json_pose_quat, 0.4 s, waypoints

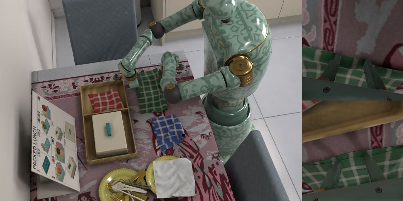R 521 -37 22, -24 2 -97, 0 -100 -2, 49. L 384 -36 22, 17 0 -98, 0 100 0, 49. Base. Camera 675 1277 1629, -10 -61 -79, -98 19 -1
{"right": {"position": [0.521, -0.037, 0.022], "rotation": [0.008, -0.992, 0.000, 0.123], "gripper": 0.049}, "left": {"position": [0.384, -0.036, 0.022], "rotation": [0.088, -0.002, 0.996, -0.001], "gripper": 0.049}, "base": [0.000, 0.000, 0.000]}

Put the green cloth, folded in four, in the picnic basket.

{"right": {"position": [0.520, -0.038, 0.018], "rotation": [0.008, -0.992, 0.000, 0.122]}, "left": {"position": [0.384, -0.036, 0.016], "rotation": [0.086, -0.002, 0.996, -0.001]}}
